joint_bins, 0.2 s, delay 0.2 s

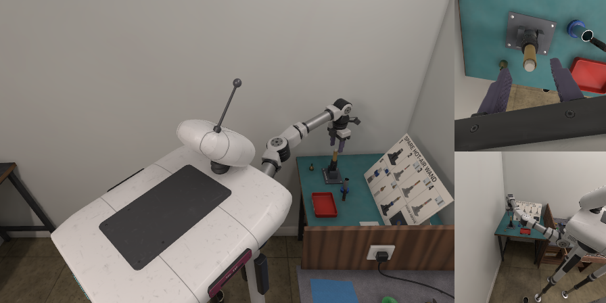R joints -23 98 82 44 89 101 3, 922 11 203, 0 0 -100, -41 -91 0, 52. Torso joints 579. Base. Camera -225 -500 1154, 51 60 -62, 70 -71 -11

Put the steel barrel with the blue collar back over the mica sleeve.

123 127 126 150 125 128 78 120 128 128 128 128
